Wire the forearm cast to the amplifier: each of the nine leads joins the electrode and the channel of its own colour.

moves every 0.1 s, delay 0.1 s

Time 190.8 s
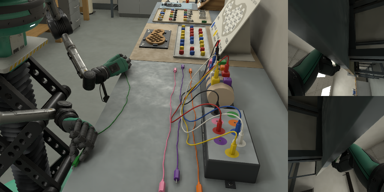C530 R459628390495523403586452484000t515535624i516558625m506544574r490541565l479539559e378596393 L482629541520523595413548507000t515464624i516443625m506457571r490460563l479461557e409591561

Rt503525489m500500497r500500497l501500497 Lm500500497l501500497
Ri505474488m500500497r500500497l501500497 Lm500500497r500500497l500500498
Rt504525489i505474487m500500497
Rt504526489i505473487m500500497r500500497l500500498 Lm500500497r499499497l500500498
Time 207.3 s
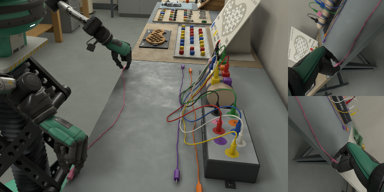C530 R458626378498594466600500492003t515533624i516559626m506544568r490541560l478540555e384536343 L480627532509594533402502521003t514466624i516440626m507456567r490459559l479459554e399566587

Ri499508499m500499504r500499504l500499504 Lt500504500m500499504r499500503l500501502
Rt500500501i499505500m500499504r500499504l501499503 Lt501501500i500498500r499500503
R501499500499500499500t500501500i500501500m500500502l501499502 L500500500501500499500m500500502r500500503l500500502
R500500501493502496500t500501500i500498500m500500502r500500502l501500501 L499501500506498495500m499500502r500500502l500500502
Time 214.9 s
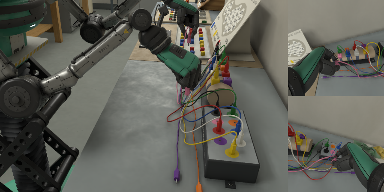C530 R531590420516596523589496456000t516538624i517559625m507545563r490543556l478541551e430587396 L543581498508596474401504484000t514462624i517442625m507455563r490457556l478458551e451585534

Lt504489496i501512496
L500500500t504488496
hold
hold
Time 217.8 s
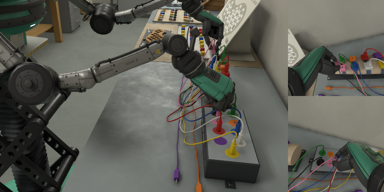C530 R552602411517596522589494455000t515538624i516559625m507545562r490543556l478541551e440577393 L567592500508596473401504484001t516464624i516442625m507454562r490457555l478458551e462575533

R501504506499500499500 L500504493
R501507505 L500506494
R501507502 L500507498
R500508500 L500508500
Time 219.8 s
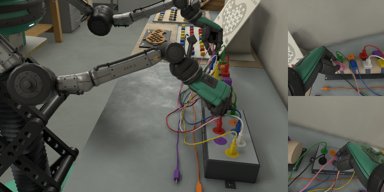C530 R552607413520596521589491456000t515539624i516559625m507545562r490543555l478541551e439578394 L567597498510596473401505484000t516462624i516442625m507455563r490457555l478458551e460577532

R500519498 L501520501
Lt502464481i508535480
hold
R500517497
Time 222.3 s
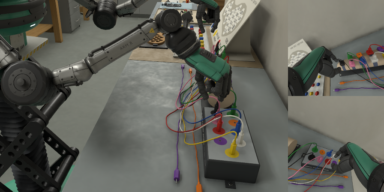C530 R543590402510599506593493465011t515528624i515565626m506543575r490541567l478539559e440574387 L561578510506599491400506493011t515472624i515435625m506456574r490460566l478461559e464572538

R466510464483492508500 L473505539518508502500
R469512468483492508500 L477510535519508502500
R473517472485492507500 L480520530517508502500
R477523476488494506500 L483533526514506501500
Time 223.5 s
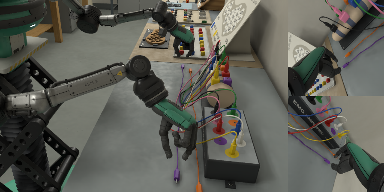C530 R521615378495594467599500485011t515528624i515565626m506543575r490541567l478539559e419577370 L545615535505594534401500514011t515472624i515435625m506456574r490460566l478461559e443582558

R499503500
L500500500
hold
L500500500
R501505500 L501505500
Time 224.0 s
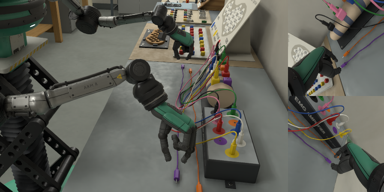C530 R521616378495594466599500486011t515528624i515565626m506543575r490541567l478539559e419578370 L545617535505594534401500515011t515472624i515435625m506456574r490460566l478461559e442583558

R501512500 L502513501500502500500
R501518500 L502518501
R501518500 L501519501
R500515500 L500515500
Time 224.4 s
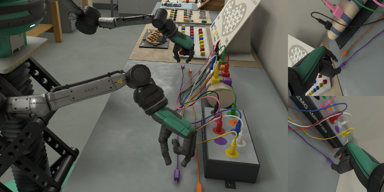C530 R521620378495594466599500486011t515528624i515565626m506543575r490541567l478539559e419579371 L546621536506594534401500517011t515472624i515435625m506456574r490460566l478461559e442583557

R500511500 L500511500
R500508500 L500507500
R500506500 L500506500
L500504501
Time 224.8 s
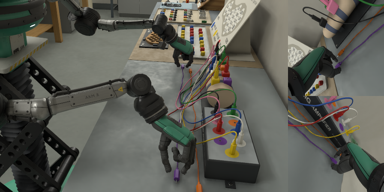C530 R521625378495594466599500486011t515528624i515565626m506543575r490541567l478539559e418580372 L546626535506594534401500517011t515472624i515435625m506456574r490460566l478461559e441584556

hold
R500501500
R500501500
Li499499500
Rt500504500i500496500 Lt500496500i500503500
Rt500505500i500495500 Lt500495500i500504500
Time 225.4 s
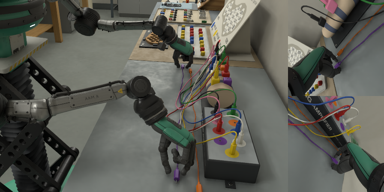C530 R521626378495594466599500486011t515528624i515565626m506543575r490541567l478539559e418580372 L546627535506594534401500517011t515472624i515435625m506456574r490460566l478461559e441584556

Rt500505500i500494500 L500501500
Rt500505500i501493500 Lt500495500i500505500
Rt500504500i501493500 Lt500496500i500505500
Rt500504500i501492499 Lt500496500i500505500
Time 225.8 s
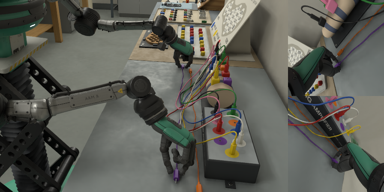C530 R522626378495594466599500486004t515534624i515561626m506543575r490541567l478539559e418580372 L546627536506594534401500517005t515467624i515438626m506457574r490460566l478461559e441584556

Rt500501500i501495499 Lt500496500i501506500
Rt500505498i501492497m500500499r500500499 Lt501498499i501504499
Rt501508497i502490496m500500497r500500497l501500498 Lt501494498i502508497m500500499r500500499l501500499
Lt501493497i501508496m500500497r500500497l501500497
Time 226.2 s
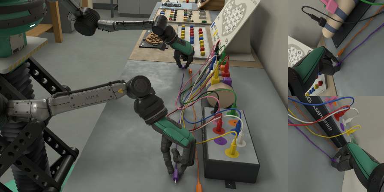C530 R522626378495594466599500486001t515535625i516558626m506543575r490541567l478539559e418580372 L546627535506594534401501517001t515465625i516441627m506457574r490460566l478461559e441584556

R497501501t501509498m500500497r500500497l501500497 L497501500t500491498i501509497
R490499502i501491498m500500497r500500497 L489500501t501492498m500500497r500500497
R481499503m500500497r500500497l500500498 L480499503m500500497r500500497l500500498
R472499505500499500500e477497486 L471499504500501500500m500500497
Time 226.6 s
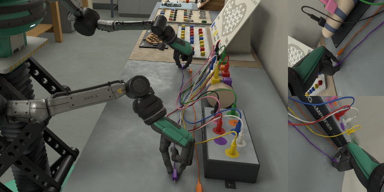C530 R520626378495594466599500486000t515536624i516558626m506544571r490540563l479539557e417580372 L544627535506594534401500517000t515464624i516442626m506456571r490460563l479461557e440585557

R464499506m500500497r500501498l500501498 L463499504m500500497r500499498l500499498
R456499508500499500500 L455499505
R451500508500499500500 L449500507
R448500509500498500500 L446500507501501501500i501507498
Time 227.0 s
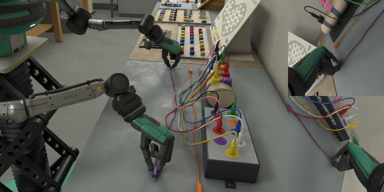C530 R507626380496594466599500487000t515536625i516557626m506544568r490541560l479540554e406579366 L530627537507594534402501518000t515464624i516443625m506456568r490459560l479460555e428585564

R446500510 L445500507e457487527
R446500510500498501500 L445500506
R447500509 L446500506
R450500508500499501500e471471482 L448500506500501501500
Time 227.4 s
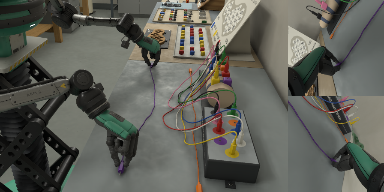C530 R485626384497594466599499489000t515536625i516557626m506544567r490541560l479540554e390573358 L509627540507594534402500519000t515464624i516443626m506456568r490459560l479460554e410581575

R453500508500499501500e476470483 L452501506
R460501507e482472486 L459501505
R467501506500499500500 L467501504501500500500
R477502504 L476502504
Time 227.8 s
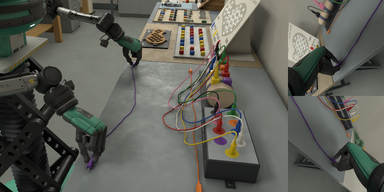C530 R467626388498594466600499491000t515536625i516556626m506544567r490541560l479540554e379562352 L489627542507594533402500520000t515464624i516443626m506456567r490459560l479460554e394573581

R485502503t501505498i501495498 L484502503t501495499i501504499
R493502501500500501500t500501500i500499500 L492502501500500501500t500499500i500501500
Rt500499500i500501500 Lt500501500i500499500
Rt500498500 Lt500502500
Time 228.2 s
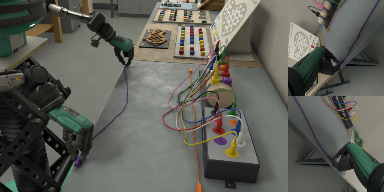C530 R460626389498594466600499492000t515536624i516557626m506544567r490541560l479540554e377556350 L482627543508594534402501520000t515464624i516442626m506456567r490459560l479460554e386570581

Rt500497500i500501499 Lt500503500i500499500
Rt500497500i500502499 Lt501503500i500498500
Rt500493500i499507499m500500502r500500502l500500501 Lt500506500i499494499m500500502r500500502l500500501
Rt500495500i499508499m500499503l500500502 Li499493499m500501503r500501503l500500502
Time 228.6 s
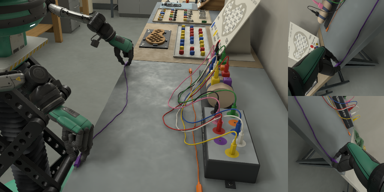C530 R460626389498594466600499492002t515534624i516559626m506544567r490541560l479540554e377556350 L482627543507594534402500520003t515466624i516441626m506456567r490459560l479460554e386570581

R500500500t500497500i499508500m500499504 Lt500503500i499493499m500501504l500500503
Ri500502500m500499503r500500502l500500502 Li499495500m500501503r500501503l500500502
R500500500498501499500i500499500m500500502 L500500500502499498500i500499500m500500502r500500502l500500502
R499501500492503496500m500500502r500500502l500500502 L499501500506497494500i500501501m500500502r500500502
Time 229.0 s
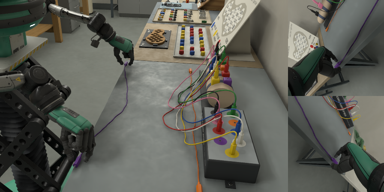C530 R459626389498594466600500492011t514529624i515567625m506542571r490541562l478540556e377556350 L482627543507594534402500520010t515471624i515434625m506457571r490460563l478460557e386570581

R498502501486505492500i500498500r499500502 L498502499510495489500i500502500r500500502
R498502503483505490500m500501502 L498503498513495486500i500502500m500499502l500501501
R499502503483505490500l500499501 L498503498514494486500i500502500
R499502503483506490500r500499501 L498503498513494486500l501501501
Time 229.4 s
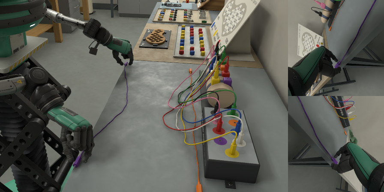C530 R459627389503588452599489487010t515529624i515565625m506542573r490541565l478540558e375566355 L482628543516588545402510516010t515471624i515435625m506457573r490460566l478460558e382575575

R499503502483506490500m500501501 L499502498513494486500
R499502503483506490500l501500501 L499503498514495486500e494513481
R499502503484506491500l501500501 L499502499514494486500
R499503503484506491500 L499503499514494486500
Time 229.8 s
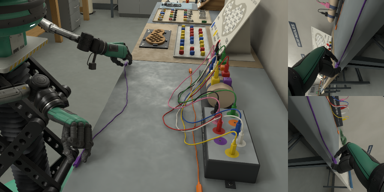C530 R459627389510573433595473484010t514529624i515565625m507544574r490540566l478539559e373577365 L482628542528574561404527511010t515471624i515436625m506456574r490460566l479461559e378581566

R500503502483505490500 L499503499513494486500
R499503501483505490500 L499503498513495486500
R500502501485505491500 L499502498512495487500
R500502501491503495500
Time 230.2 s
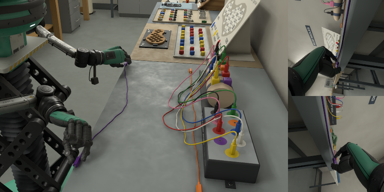C530 R459627389512555417589456484010t514529624i515565625m507544574r490540566l479539560e375585373 L482629542535555576410543510010t515471624i515436625m506456574r490460566l479461559e379586559

L500500500503499497500
hold
hold
R501501501494504501500 L501501499506496500500
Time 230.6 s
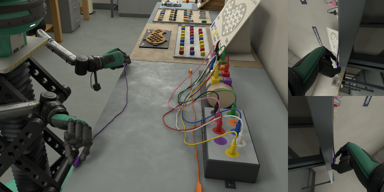C530 R459628389512547413586451486010t515529624i515565625m507544574r490540566l479539560e376587376 L481628542537547580413549511010t515471624i515436625m506456574r490460566l479461559e380588557

R502502503487508502500e504517527 L502502498513492499500
R503504504483511503500e502522539 L502503496517489499500
R502504503483511504500e500519541 L502502496517490499500
R502503501488508503500e500512530 L501501498513492499500
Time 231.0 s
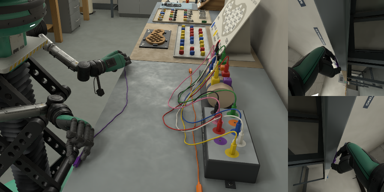C530 R459628390503535406586451485010t514529624i515565625m507544574r490540566l479539560e377593385 L482629541530535589413548510010t515471624i515436625m506456574r490460566l479461559e383592551

R501501501493504501500 L500501499507496499500
L500500500503498500500
R500500500499500500500e498500503
hold
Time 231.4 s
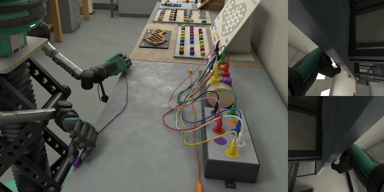C530 R459628390495523403586451484010t515529624i515565625m507544574r490540566l479539560e378596393 L482629541524523594413548510010t515471624i515436625m506456574r490460566l479461559e387595546

Rt501503500i500498500 Lt500498500i500503500
R500499500t500505500i500496500 Lt500495500i501505500
Rt500505500i500496500 Li501505500
Rt500505500i500495500 L500500500t500496500i501506500
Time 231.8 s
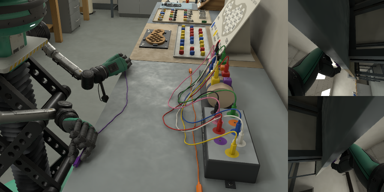C530 R459628390495523403586452484007t515531624i515563625m507544574r490540566l479539560e377596394 L482628541523523595413548510007t515469624i515438626m506456574r490460566l479461559e387595546

Rt500505500i500495500 Lt500496500i500505500
Rt500505500i500495500 Lt500496500i500501500
Rt501506498i501494498 Lt501490497i502511496m500500499r500499499l500500499
Rt502517493i503483493m500500497r500500498l500500498 Lt502479491i504522490m500500497r500500497l500500497
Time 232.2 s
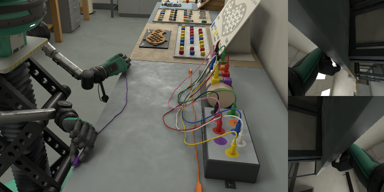C530 R459628390495523403586451484002t515535625i516560626m507544574r490540566l479539560e377596394 L482628541524523595413548510002t515466625i516441626m506456574r490460566l479461559e387595546

Rt503527487i505474487r500500497 Lt504471486i506531484
Rt504530486i506472486m500500497l501500497 Lm500500497r500500497
Rm500500497r500500497 Lt504471487m500500497r500500497l501499498
Ri506472486m500500497r500500497l501501498 Lt504472487m500500497r500500497l501499498
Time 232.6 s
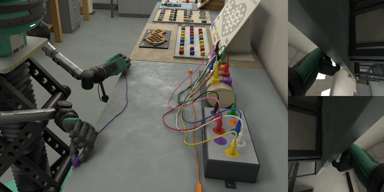C530 R459628390495523403586451484000t514537624i516558625m507544572r490540564l479539558e377596394 L482629541523523595413548510000t515464624i516443625m506456572r490460563l479461557e387595546

Rt505526489i505475488m500500497l500500498 Lm500500497r500500497l501499498
Rt503518493i503482493m500500497r500500497l500500498 Lm500500497r500500497l500500498
Rt503513496i502487496m500500497l500500498
Rm500500497r500501497l500501498 Lm500500497r500499497l500500498
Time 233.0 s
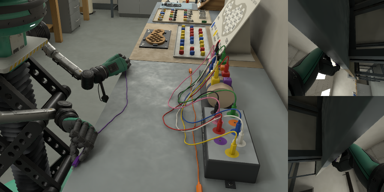C530 R459628390495523403586451484000t514537624i516557625m507544568r490540561l479540555e377596394 L482629541524523594413548510000t515463624i516443625m506456568r491460560l479460554e387595546

R500495501504499500500i502487495m500500497l500501498 L500495499496501501500
R500486503512498499500t503514495m500500497r500501498l500501498 L499486497488502502500
R501478504518498498500 L500476494482503503500m500499497r499499499l500499499
R505475505520498498500 L502470490481503504500
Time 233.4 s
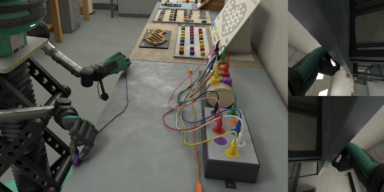C530 R459627390496526404586452483000t515536624i516558625m507544565r490541558l478541553e375595393 L482628541524526593413548509000t515463624i516443625m506456565r491459557l479460552e385594547

R510473504520497498500t502515494i502485494m500501499r500501499l500501499 L507466487481503504500
R515472505520497498500t502515495 L511463483481503504500r500498499l500499499
R517471504519497498500t502514495i502487495 L514460482480503503500
R518472504519498498500r499502499 L515460481480503503500e511509484
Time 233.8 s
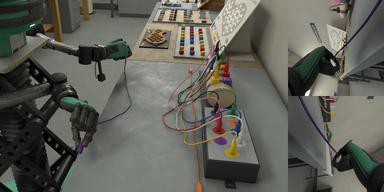C530 R462618392500552414586456473000t515536624i516558625m507545563r490541557l478542551e372594390 L484616536525552582410544500000t515463624i516443625m507455563r490459557l478459551e381593546

R519472504520497498500 L515462480480503504500e521511486
R521474503520497498500 L516465479481503504500e534512492
R524475502520497498500 L518467477481503504500e545511495
R527478502519497498500 L520470475481503504500e553510495
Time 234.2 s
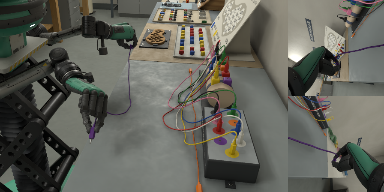C530 R471606395505575435586463464000t515536624i516558625m507545563r489543556l478542551e375595392 L490600527524575561407537491000t515463624i516443625m507455563r490457556l478458551e388597541

R530479501519497498500 L523473470480503504500e560507492
R531482500519498498500 L527476464481503504500e562503485
R532485499518498498500 L530479459482502504500e562498481
R533487499517498498500 L532483457483502503500e552495472
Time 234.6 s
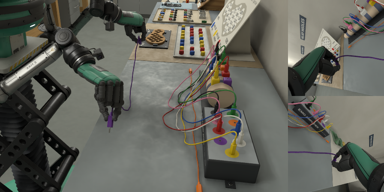C530 R482599396509590457586471459000t515536624i516558625m507545563r489543556l478542551e386598397 L499590514521590539405529486000t515463624i516443625m507455563r490457556l478458551e411600537

R534488499516498498500 L532488457484502503500e542494467
R535489498516498498500t503517494i503484494e536498503 L532490456484503503500e540490474
R537490498516497498500t503520492i503481492e535493492 L532490456484503503500e544484488
R537491498516497498500t504523491i504478491e534491491 L533490456484502503500e544480496
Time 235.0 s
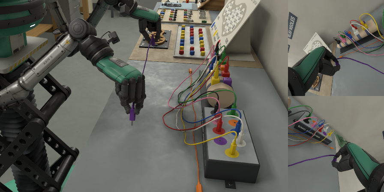C530 R496594397512597479587480455000t515536624i516558625m507545563r489543556l478542551e400599400 L512585496517597517403520483000t515463624i516443625m507455563r490457556l478458551e430597526

R537492498516498498500t504526489i505475489e532490492 L533491457483502503500e541478498
R536493498516498498500t504528488i505473487e530489490 L533492458483502503500e538478499
R535493498516498498500t505529486i506471485e528489493 L531493461484502502500e533478501
R535495498515498498500e527489497 L530496466485502502500e527479502
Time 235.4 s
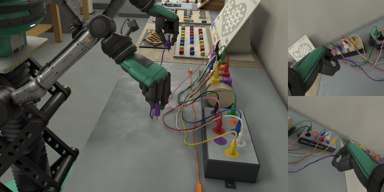C530 R511591397514599501588488455000t515537624i516558625m507545563r489543556l478542551e413594396 L525581478513599495402512483000t515463624i516443625m507455563r490457556l478458551e448588525

R534498500513499498500e523488494 L527499473486502502500e521482503
R529500501510499498500e518489492 L524501481488501502500e515486505
R520501501507499499500 L516502489491501501500e509491505
R509501500 L508501495e503496503
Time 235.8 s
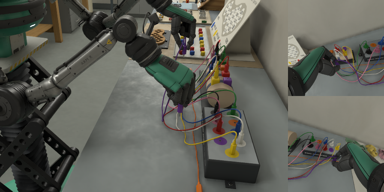C530 R525590398516597520589495455000t515537624i516558625m507545563r489543556l478542551e423590394 L536580465509597477401505484000t515463624i516443625m507455563r490457556l478458551e458580525

R502500500501500499500t504525489i505474487 Le500500502
Rt503517493i503482492m500500499
Rt502512496i502486495
Ri502487495
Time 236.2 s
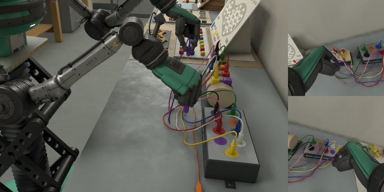C530 R527590398516596523590495456000t515537624i516558625m507545563r489543556l478542551e424589394 L537580464508596473401504484000t515463624i516443625m507455563r490457556l478458551e459579526

hold
Rm500500501 L500500501
hold
hold
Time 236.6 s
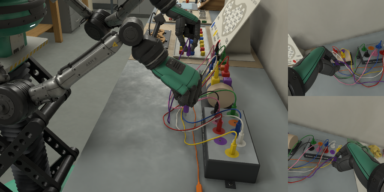C530 R527590398517596523590495456001t515536624i516558625m507545562r489543556l478542551e424589394 L538581464509596473401504484000t515463624i516443625m507455563r490457556l478458551e459580526

hold
R506502500 L508496495e508492499
R512504500500500501500 L517493489499499500500e517482498
R519507501 L526489483e524472497
R523508500501501501500 L531488481e526466495
